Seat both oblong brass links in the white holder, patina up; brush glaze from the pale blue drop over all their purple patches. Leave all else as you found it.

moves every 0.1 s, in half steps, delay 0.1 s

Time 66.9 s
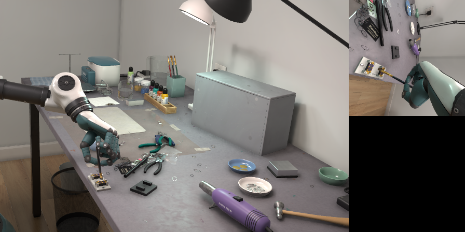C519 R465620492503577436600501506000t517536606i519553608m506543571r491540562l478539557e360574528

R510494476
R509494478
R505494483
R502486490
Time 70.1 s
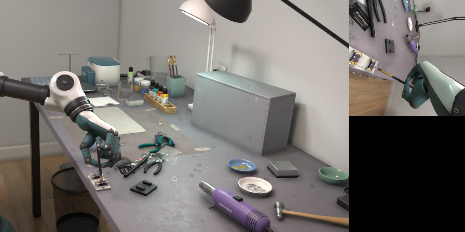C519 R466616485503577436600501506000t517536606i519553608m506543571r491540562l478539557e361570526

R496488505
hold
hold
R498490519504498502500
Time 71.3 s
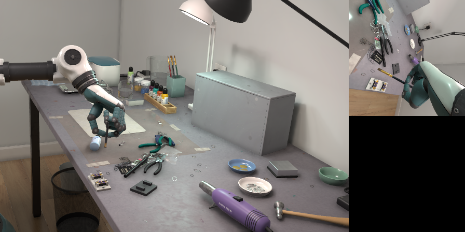C519 R466608514504587450599505516000t517536606i519553608m506543571r491540562l478539557e361570525

R501488620521486507500
R499492619521488507500
R501496620523488508500
R501502620522488509500
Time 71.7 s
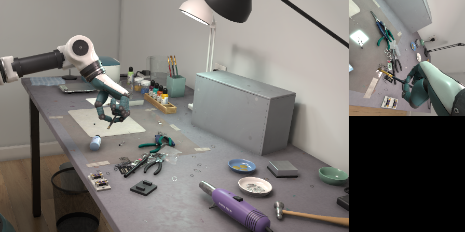C519 R466606537504593463596507526000t517536606i519553608m506543571r491540562l478539557e364575534

R502504618521486507500
R500510617521486507500
R501512616521486507500
R500518617521488507500
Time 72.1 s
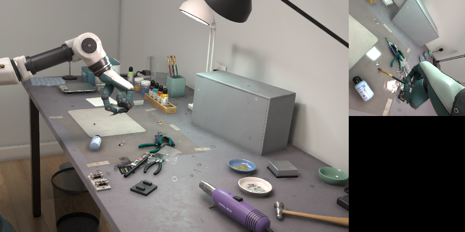C519 R467608561501597476593507535000t517536606i519553608m506543571r491540562l478539557e369581548

R501520616521488507500
R499524615521488507500
R500526613521486507500
R500530613519486506500
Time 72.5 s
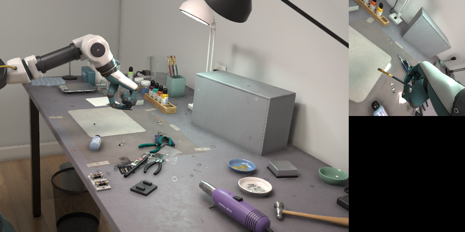C519 R467613584498599490590507544000t517536606i519553608m506543571r491540562l478539557e372583563

R502534614519488506500
R501538611519488506500
R501542611521488507500
R500544607519488506500
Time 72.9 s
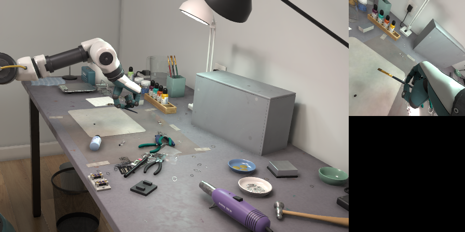C519 R468620606493600503585504552000t517536606i519553608m506543571r491540562l478539557e374583577

R501546605519488506500
R500548591516490504500
R500548572514494504500
R497548542508496501500
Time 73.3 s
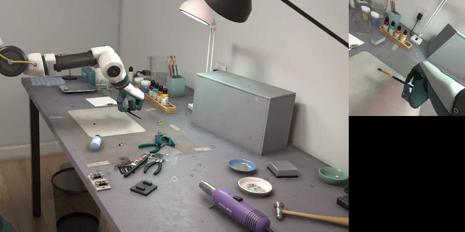C519 R468631628488598515580501560000t517536606i519553608m506543571r491540562l478539557e378577591

R497544518
R497534503
R497520501
R498506499
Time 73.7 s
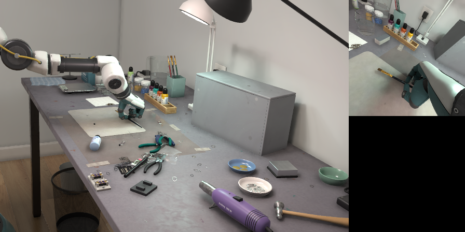C519 R468639632487598517579500561000t517536606i519553608m506543571r491540562l478539557e379575594

R497500501
hold
hold
hold
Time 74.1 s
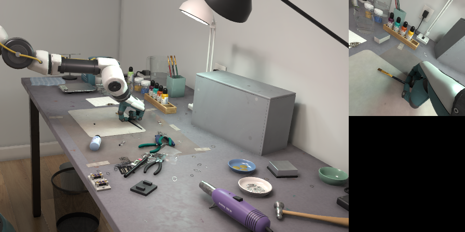C519 R468640632487598517579500561000t517536606i519553608m506543571r491540562l478539557e380574594

hold
R496494500t500501500
Rt500499500i500501500
R497494501t500496500i500503500
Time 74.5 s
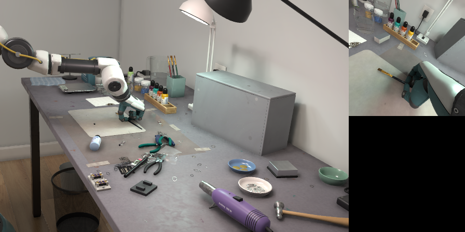C519 R468640632487598517579500561000t517536606i519553608m506543571r491540562l478539557e380574594

R498486499t500494501i499506500
R498476499t499485501i498518500m500500502r500500502l500500501
R496464498t498484501i497521500l500500502
R494454499m500500502
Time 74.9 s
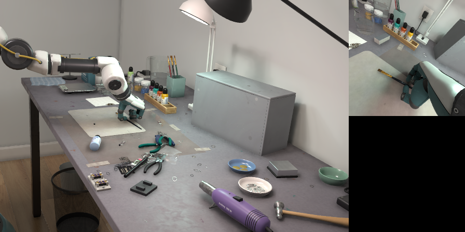C519 R468638632487598517579500561009t517529607i518562608m506543571r491540563l478539557e379575594

R480442496t499494500m500500502r500500502
R463434489t500498500l501500501
R449432483
R441436479
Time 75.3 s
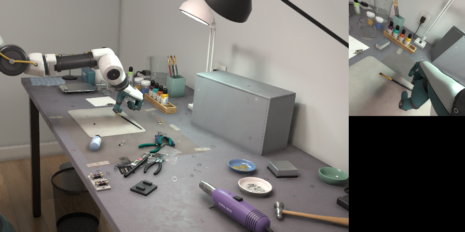C519 R465629631487598517579500561029t515517607i516577608m506543574r491540565l479539559e375581590

R448450484
R462464488
R480482496
hold
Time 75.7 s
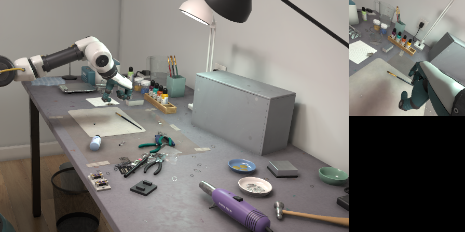C519 R456619627488598517580499561029t516517607i516577608m506543574r491540566l479539559e368588584

R497496501
hold
hold
R497496501
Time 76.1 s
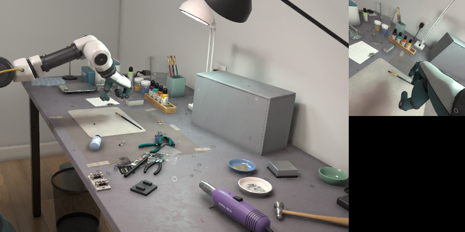C519 R455618627487598517579500561029t516517607i516577608m506543574r491540566l479539559e368588584

hold
hold
hold
hold
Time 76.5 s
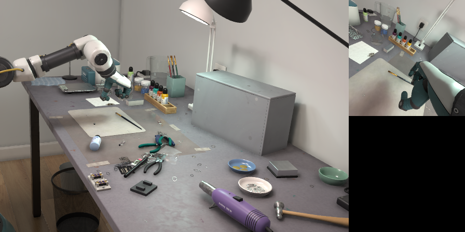C519 R455618627487598517579500561029t516517607i516577608m506543574r491540566l479539559e368588584

hold
hold
hold
hold
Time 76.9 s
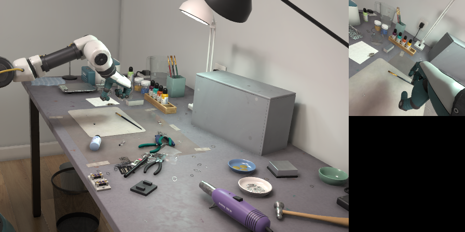C519 R455618627487598517579500561029t516517607i516577608m506543574r491540566l479539559e368588584

done
